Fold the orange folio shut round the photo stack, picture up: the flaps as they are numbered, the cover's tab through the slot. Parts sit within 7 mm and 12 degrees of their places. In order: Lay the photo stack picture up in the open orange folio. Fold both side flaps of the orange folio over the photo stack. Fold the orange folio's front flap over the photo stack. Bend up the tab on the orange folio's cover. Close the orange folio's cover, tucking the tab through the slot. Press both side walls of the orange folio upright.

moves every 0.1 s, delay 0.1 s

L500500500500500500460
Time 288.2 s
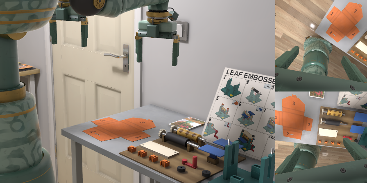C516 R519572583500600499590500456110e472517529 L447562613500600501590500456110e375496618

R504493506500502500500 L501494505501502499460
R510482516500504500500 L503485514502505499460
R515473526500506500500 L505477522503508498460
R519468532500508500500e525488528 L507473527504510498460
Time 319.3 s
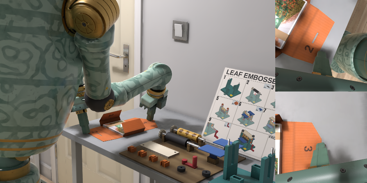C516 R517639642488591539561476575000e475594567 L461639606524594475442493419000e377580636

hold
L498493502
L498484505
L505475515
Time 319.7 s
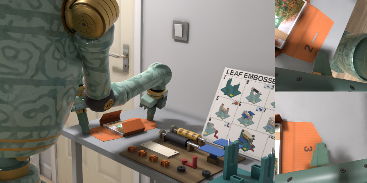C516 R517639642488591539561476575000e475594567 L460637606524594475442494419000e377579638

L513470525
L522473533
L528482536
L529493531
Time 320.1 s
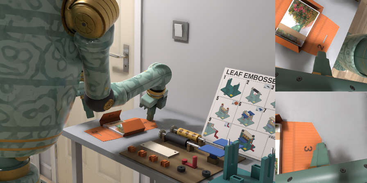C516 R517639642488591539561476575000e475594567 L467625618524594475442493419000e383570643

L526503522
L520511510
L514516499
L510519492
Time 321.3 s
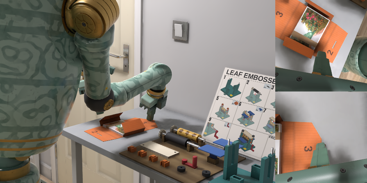C516 R517639642488591539562476575000e475594567 L469627616524594475442494419000e382573642

R515496510 L476526470
R511501508 L486525480
R505504504 L494518490
R501504501500500500500 L498510496
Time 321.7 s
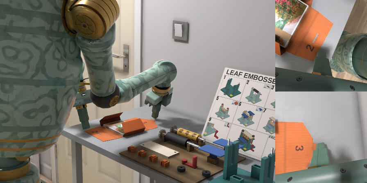C516 R522638645488591539563476574000e480592571 L460637605524594475442493419000e377579637

R499502499 L500505500
R496501497 L503501502
R494500496 L505499503
R496500497
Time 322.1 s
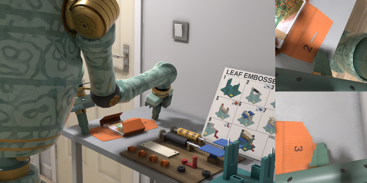C516 R521639645488591539563476574000e478592570 L461639606524594475442493419000e378580637

hold
hold
R498500498
R497499497
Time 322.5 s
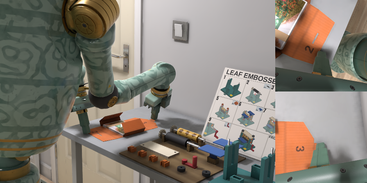C516 R521639644489591540563475574000e478592570 L461639606524594475442493419000e378580637

R496498497e501503496
R496498497
R496499497
R497498498 L501500501
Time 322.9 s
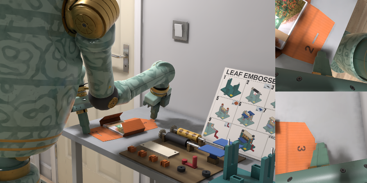C516 R520638643489591539563476574000e478593568 L462639606524594475442493419000e378580637

R497498497
R496499496
R496501496
R496503497
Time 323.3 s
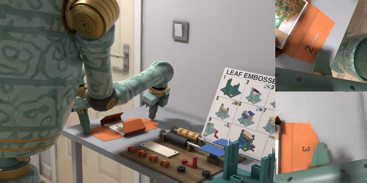C516 R518637642488591539563476574000e476594567 L462639606524594475442493419000e378580637

R498507498
R499509499
R499506500
R499506500
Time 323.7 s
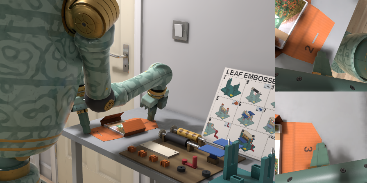C516 R518639641489591540563476574000e475594567 L462639606524594475442494419000e378580637

hold
hold
L502500501
L503500502
L503499503
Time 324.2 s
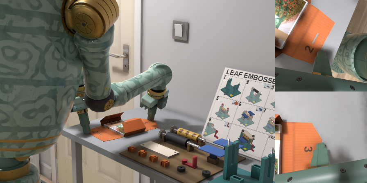C516 R518639641489591540563476574000e475594567 L462639606524594475442493419000e378580637

hold
L503497502
L503496502
L503494502
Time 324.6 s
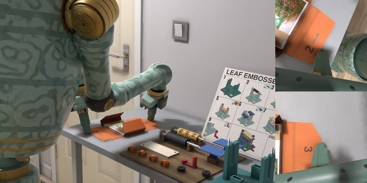C516 R518639641489591540563476574000e475594567 L462638606523594475442493419000e379579637

L503493502
L503495502
hold
hold
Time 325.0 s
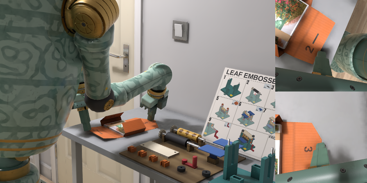C516 R518639641489591540563476574000e475594567 L462636606523594475442493419000e379578638

L504494503
L506488505
L510484508
L514483510501502499500
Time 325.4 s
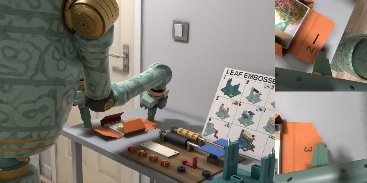C516 R518639641489591540562475574000e475594567 L463632607523594474442492419000e380576640

L516486512504508497500
L515491512506514494500
L514497511507516492500
L512502510507514492500
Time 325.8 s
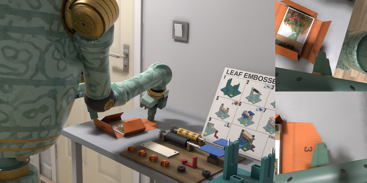C516 R518639642489591540563476574000e475594567 L469627612526594477428503431000e384573641

L507503507505509495500
hold
L501500501
hold
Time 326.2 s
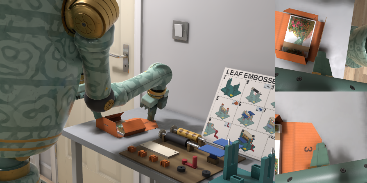C516 R518639642489591540563476574000e475594567 L471628614528594479423509437000e384573641

hold
L501506501503501496500
L502513501506503493500
L501518501504502495500
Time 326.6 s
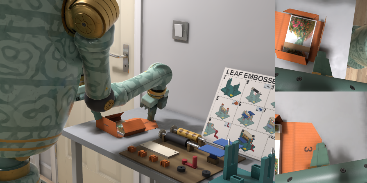C516 R518639642489591540563476574000e475594567 L471630614532593482422516439000e382576639

L501518502
L504508503497500503500
L507496505495500507500
L510493507494500509500
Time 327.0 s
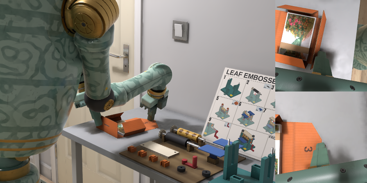C516 R518639642489591540563476574000e475594567 L472634615529593479421511439000e385576638

L511494508493500509500
L512496509494500508500
L513499509495500507500
L513502508497500504500
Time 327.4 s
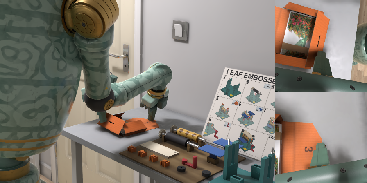C516 R518639642489591540562475574000e475594567 L476633618516594470421494439000e395572638

R497506499 L511504507
L508504504
L506503503
L504503502
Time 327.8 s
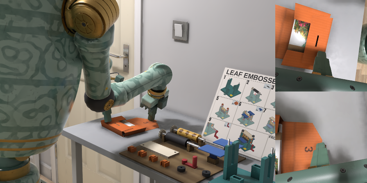C516 R518639642489591540562475574000e475594567 L479633621515594469421493439000e399571637

hold
hold
hold
hold
R502500499499501501500
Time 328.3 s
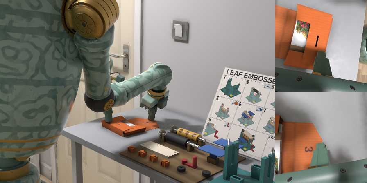C516 R518639642489591540562475574000e475594567 L480633621516594470421493439000e399571637

R507494501499503501500
R515494506
R517498511
R511503508
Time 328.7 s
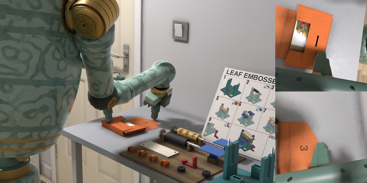C516 R523638644489591539565476573000e480592570 L480633621516594470421493439000e399571637

R503505502 L500503499
R498503498
R494502496
R494500496
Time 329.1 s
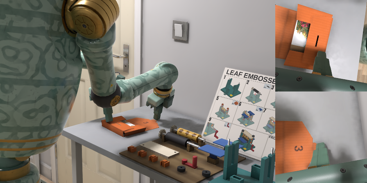C516 R523639644490591540565476572000e479592570 L480633621516594470421493439000e399571637

R495499497
hold
hold
hold
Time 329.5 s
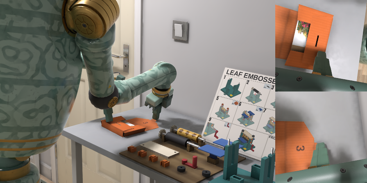C516 R522638644490591540565475572000e478593569 L480633621516594470421493439000e399571637

R497500498
R497499498
R496499498
hold
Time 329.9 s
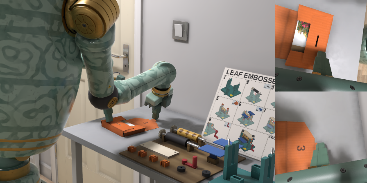C516 R522638643490591540565475572000e478593569 L480633621516594469421493439000e399571637

hold
R500499499
hold
hold
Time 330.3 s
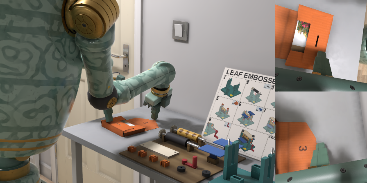C516 R521638643490591539565476573000e478593569 L480633621516594470421493439000e399571637

R499502496491512502528e501498503
R499504493482523503500e508496506
R499502496479517503500e518490512
R499501498478506503500e525483519
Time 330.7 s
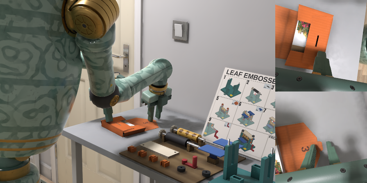C516 R521639641494598521580492560028e481591572 L480633621516594470421494439000e399571637

R500500499480501503500
R500501499484500503500
R499502499491500502500
R498503499
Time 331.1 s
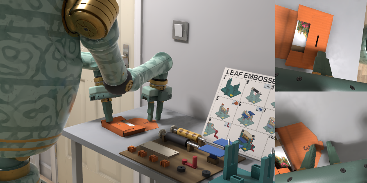C516 R521640641491600497581509559028e490583580 L480633621516594469421493439000e399571637

hold
hold
hold
R498502498500499497500
R496502497500499495500
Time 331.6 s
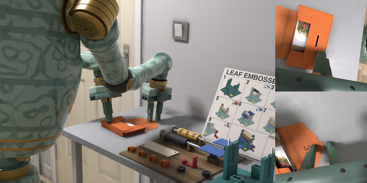C516 R521640640492600497580509559028e489584579 L480633621516594470421493439000e399571637

R495501497500500497500
R495501497
R497500497
R497499498
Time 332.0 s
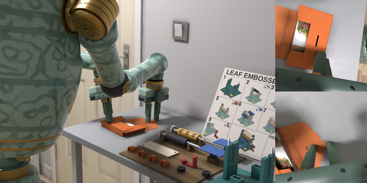C516 R519640639496600497581505559029e486586578 L480633621516594469421493439000e399571637

R497498498
hold
R497500498
R497500499
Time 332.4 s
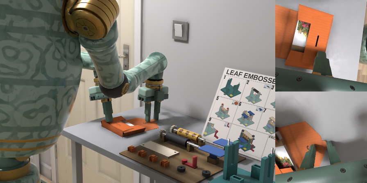C516 R519639639496600498581504559029e486586577 L480633621516594469421493439000e399571637

hold
hold
R497501499
R496500499
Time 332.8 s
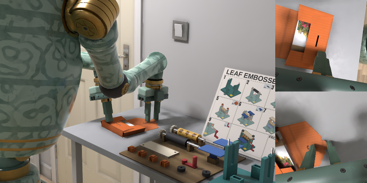C516 R519639639496600498581504559029e486586577 L480633621516594469421493439000e399571637

R496499498
R495500498
R495501497
R495501497
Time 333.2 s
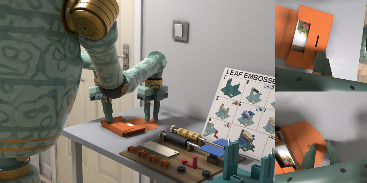C516 R518638638496600498581504559029e485587576 L480633621516594469421493439000e399571637

R497501498
R498500499
hold
hold
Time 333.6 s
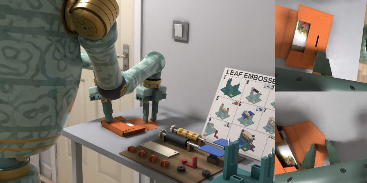C516 R517638638496600497581505559028e484587576 L480633621516594469421493439000e399571637

hold
hold
R499501499
R498502498
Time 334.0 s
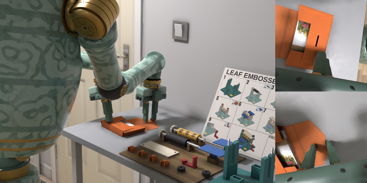C516 R517639638496600497581505559028e484587576 L480633621516594469421493439000e399571637

R498503498
R498504499
R499504500
R500503500
